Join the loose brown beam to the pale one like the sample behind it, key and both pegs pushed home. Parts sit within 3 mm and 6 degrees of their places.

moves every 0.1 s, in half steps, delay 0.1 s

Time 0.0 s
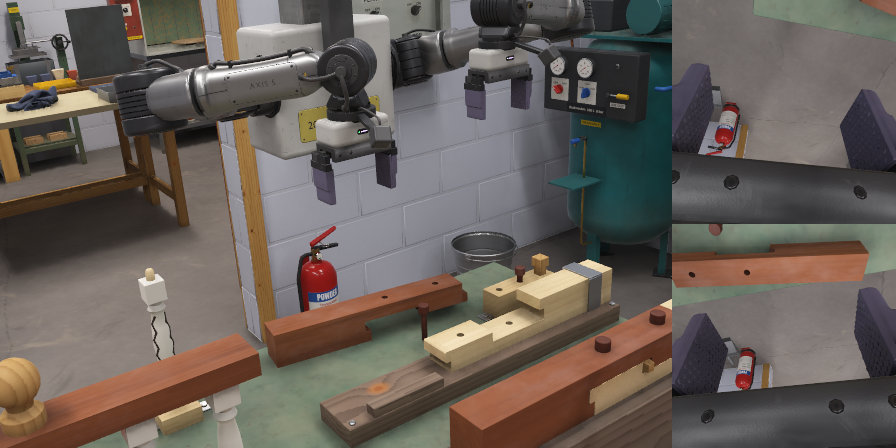C521 R499581495500600500415500448094e422545520 L565569558500600500415500448094e613536622

hold
B500504506
B500513521
B500524539
B501533552
B502536556
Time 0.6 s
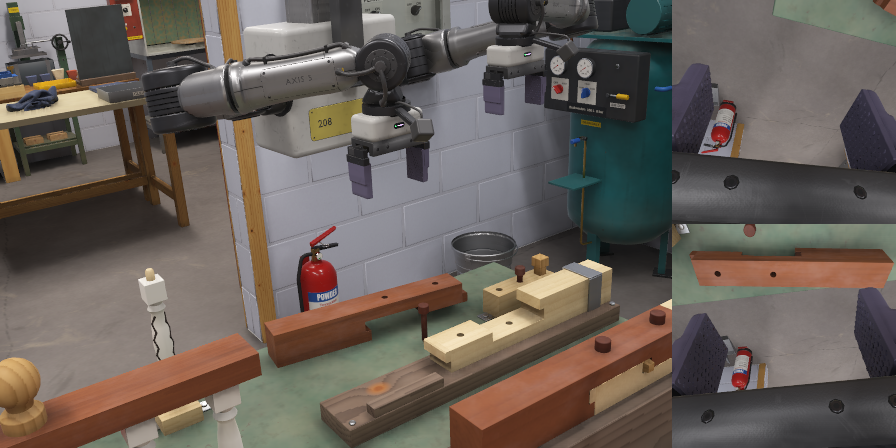C521 R522581502500600500420500440094e443545520 L581569571500600500420500440094e623536640

B503532550
B503523536
B502510517
hold
hold
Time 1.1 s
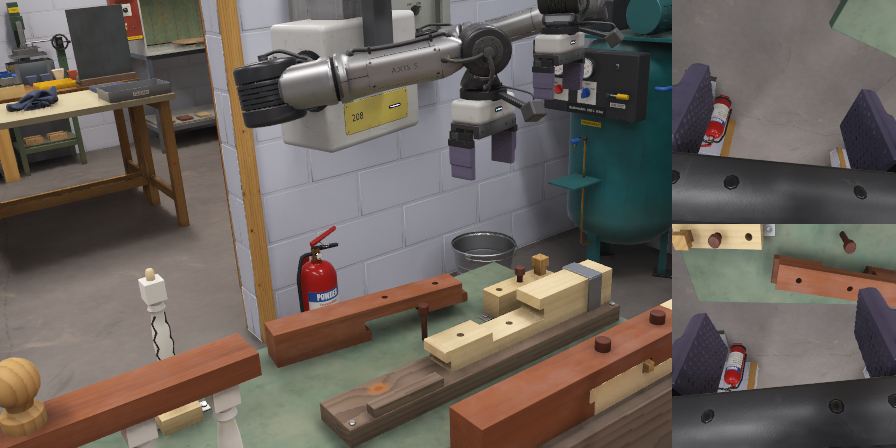C521 R548581512500600500427500431094e467545521 L599569587500600500428500431094e633536660

hold
hold
hold
hold
hold
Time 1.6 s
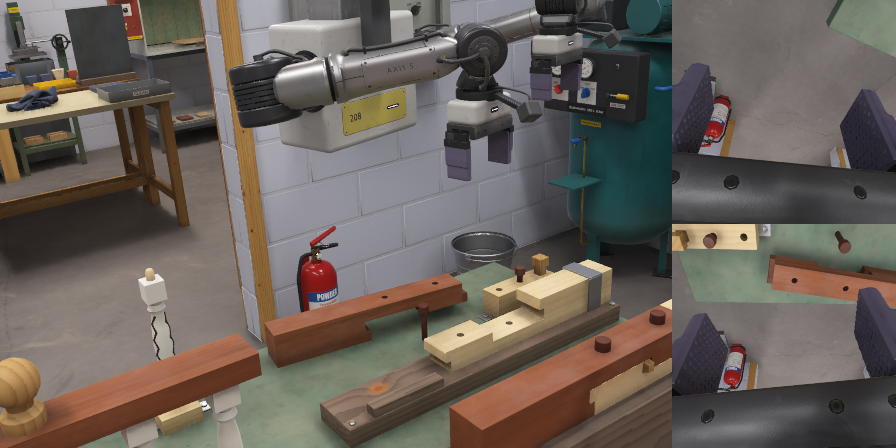C521 R547581511500600500427500431094e467545520 L598569587500600500427500431094e632536660

hold
R490508501500494500500
R478518499500486500500
R462530500500478500500
R452540500500470500500
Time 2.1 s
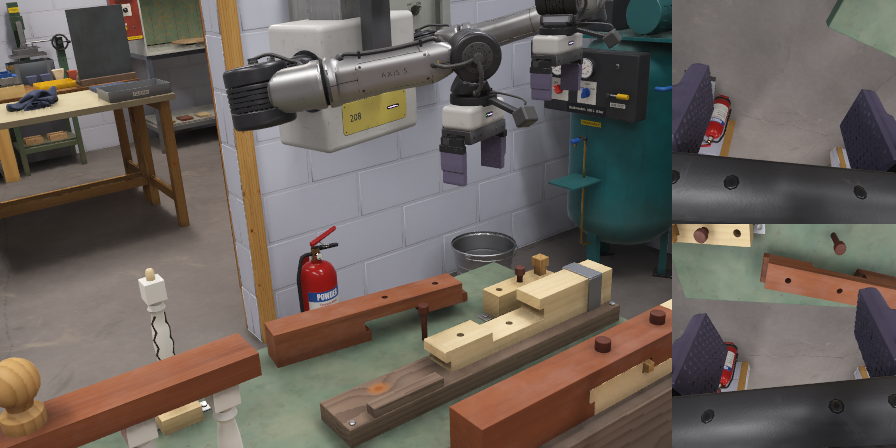C521 R543584512500600500434500425094e462547520 L598569587500600500427500431094e632536660

R442548499500466500500
R438550499500464500500
R438550499500462500500
R438550499500462500500
R438552499500462500500
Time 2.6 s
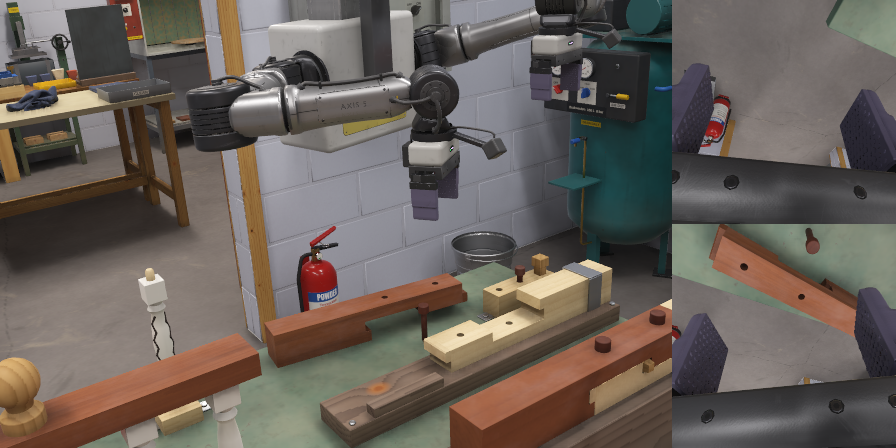C521 R526598511500600500463500407094e445555521 L598569587500600500427500431094e632536660

R437552501502462500500
R437552501500462502500
R438552499500462500500
R438550499500462500500
R436550498500462500500
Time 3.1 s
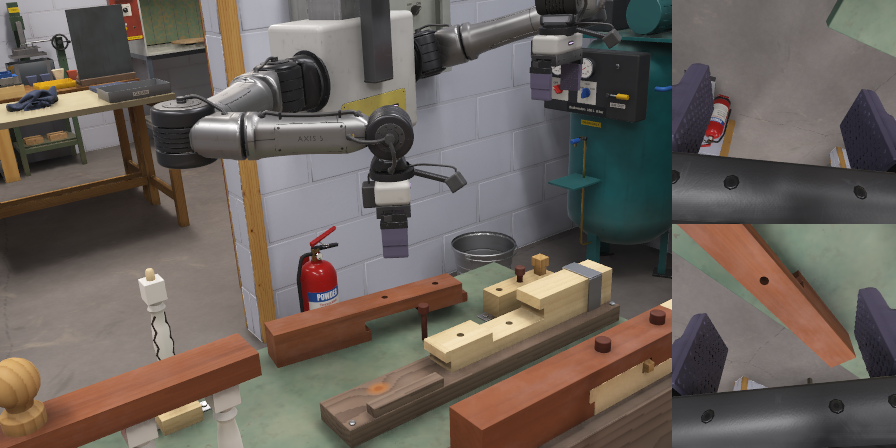C521 R511610511500600500495500400094e432559524 L598569587500600500427500431094e632536660

R438550499500462500500
R437552501500462500500
R442548499500464500500
R448542500500466500500
R460532499500474500500
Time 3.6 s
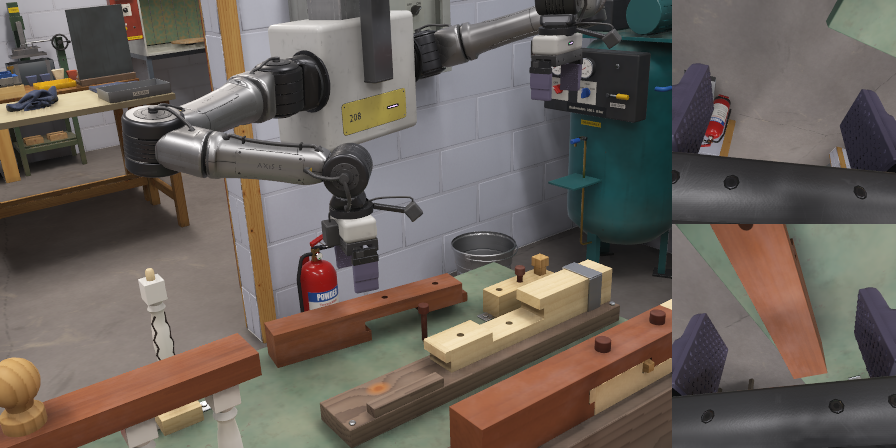C521 R493625511500600500533500405094e416563532 L598569587500600500427500431094e632536660

R472524499500484502500
R486512498500492502500
hold
hold
R502516500500502500484
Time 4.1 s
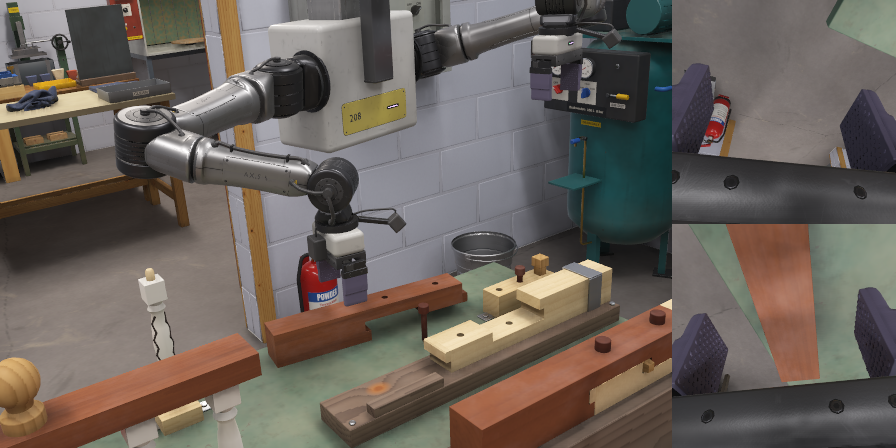C521 R490628511500600500540500408094e413564533 L598569587500600500427500431094e632536660

R502534502
R504556504e513504491
R502570504
R502558500
R500540500
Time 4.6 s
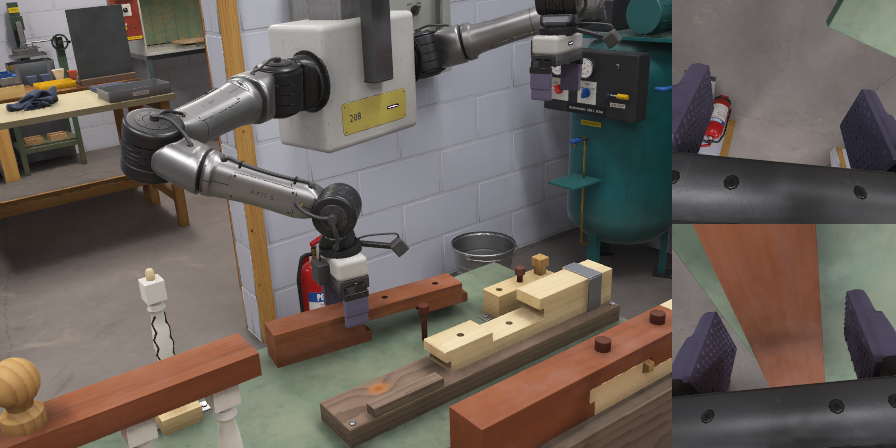C521 R490642512499600500539500408078e417566532 L598569587500600500427500431094e632536660

R500518500
hold
hold
R500500500500500498460
R500500500500500498460
R500500500500500500460
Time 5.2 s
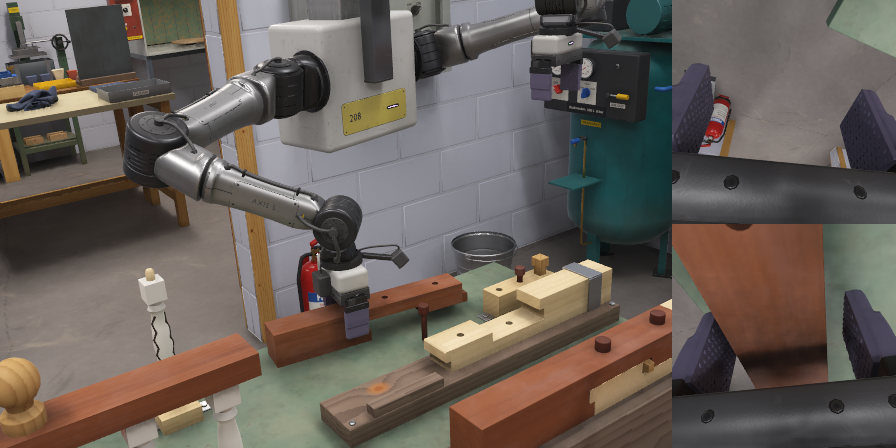C521 R490644512500600500539500408078e417567531 L598569587500600500427500431094e632536660

R500500500
hold
R500500500500500500460
R500500500500500500460
R500500500500500500460
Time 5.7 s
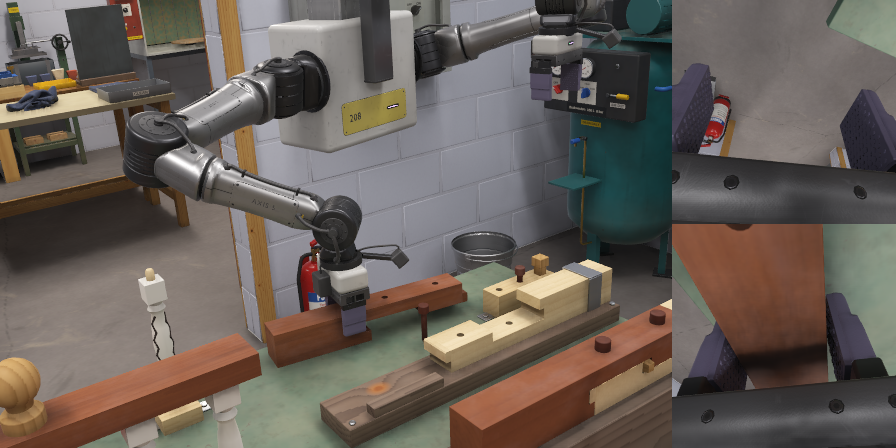C521 R490644512500600500539500408050e417567531 L598569587500600500427500431094e632536660

R500500500500500500490
R500500500500500500490
R500498500500500500490
R500488500
R500470500
R500442498 L500500498
R502418496
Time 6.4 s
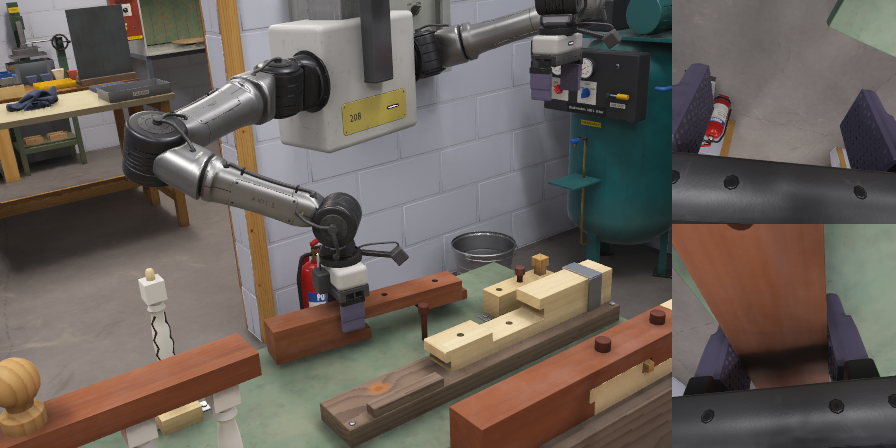C521 R490642512500600500539500408050e416566532 L598569587500600500427500431094e632536660

R510412483
R520420466500498500500
R533452439500494500500
R546484421500492500500
R551500411500492500500e570496466
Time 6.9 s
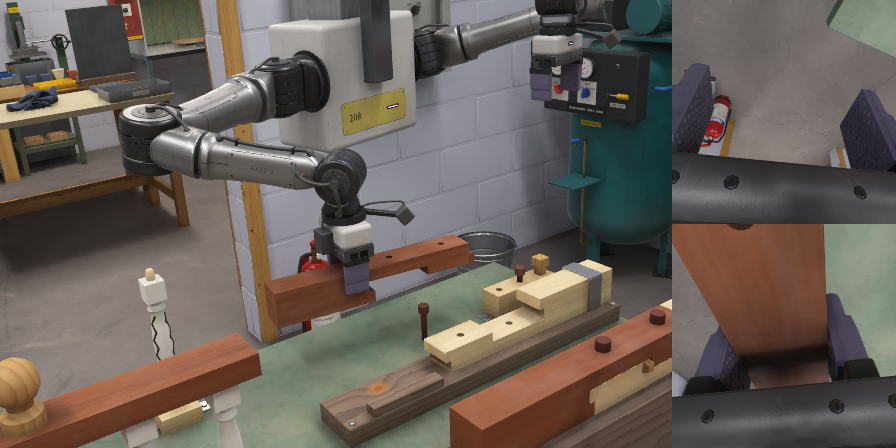C521 R494623505500600500541500409050e418563531 L598569587500600500427500431094e632536660

R553502412500492498500
R551502411498490500500
R550504413498490500500
R548504417498492500500
R543504425498494500500
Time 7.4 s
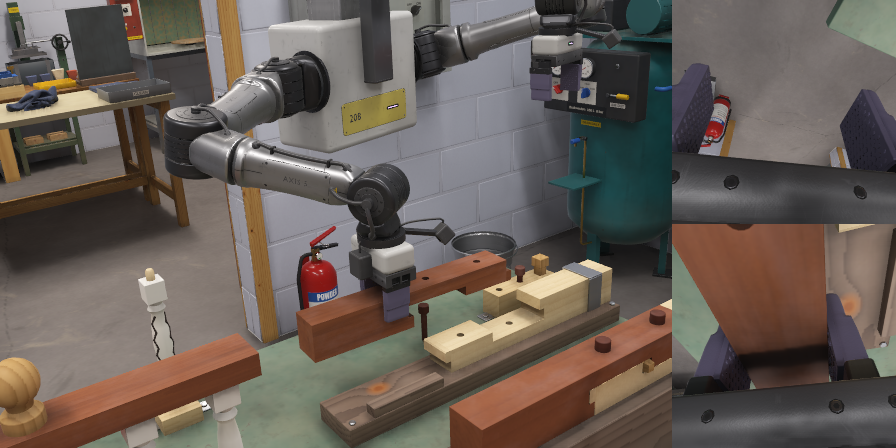C521 R509624479500600501550501413050e443564521 L598569587500600500427500431094e632536660

R531502443498496500500
R521500462
R508500481500498500500
hold
hold
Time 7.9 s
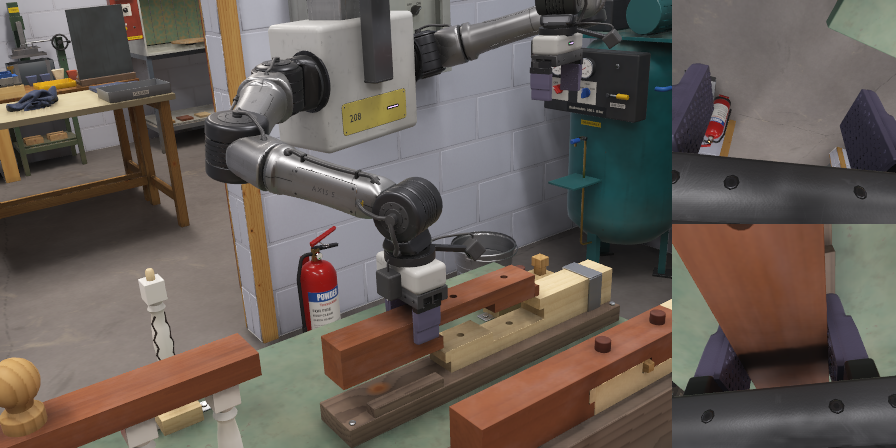C521 R515625468500600500553501415050e453566520 L598569587500600500427500431094e632536660

hold
hold
R500510498
R500524498500500498500
R500540500e504514500
R500546500e510514499
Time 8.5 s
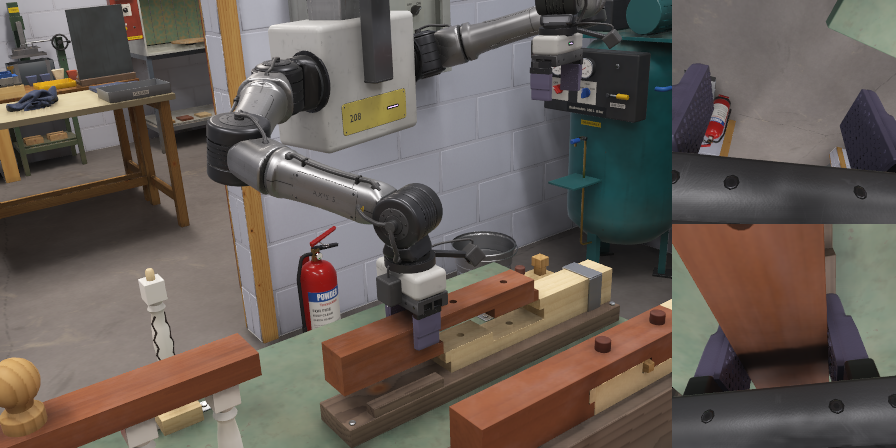C521 R515628468500600500553500415050e453567520 L598569587500600500427500431094e632536660

R500538500
R502524498
R508510501
R513500508
R517500510
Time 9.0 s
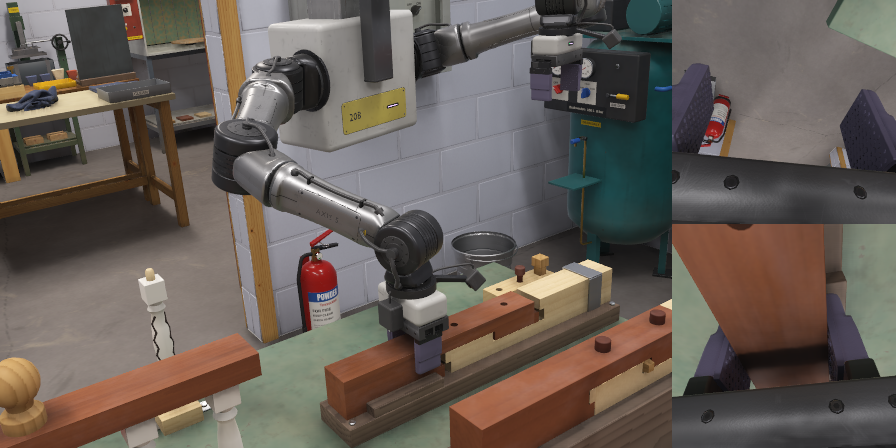C521 R515637468500600500552500415050e455570520 L598569587500600500427500431094e632535660

R519500510
R513500508
hold
hold
hold
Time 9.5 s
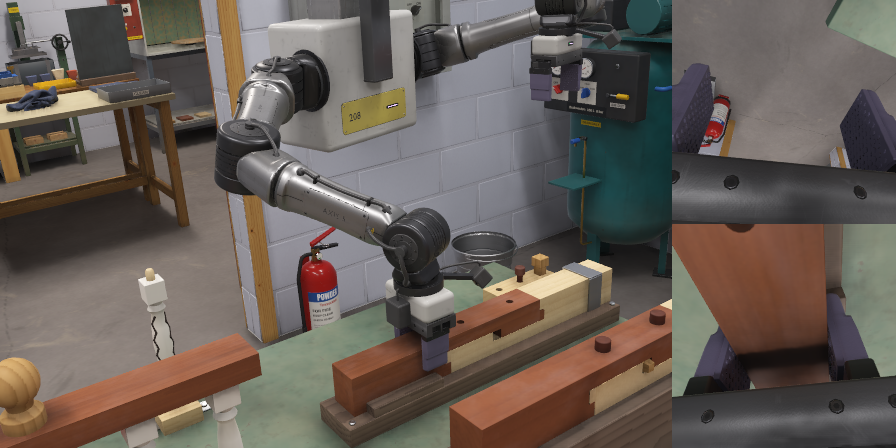C521 R517637470500600500552500415050e456570520 L598569586500600500427500431094e632536660

R504502502500500500518
hold
hold
hold
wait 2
R496490498
